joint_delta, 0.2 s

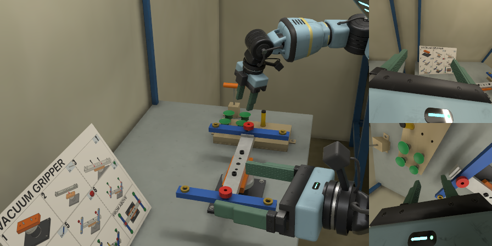R joints 139 50 -113 82 -87 80 -15, 610 -392 194, 21 -12 -97, -68 69 -23, 52. L joints 21 81 42 138 57 -53 -140, 472 370 437, 98 -16 -8, -16 -98 -9, 110. Torso joints 411. Base. Camera 373 870 825, 29 -83 -48, -95 -31 -5

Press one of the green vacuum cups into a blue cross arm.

R500518479510459459262500 L499499499500498500500500 B500500500
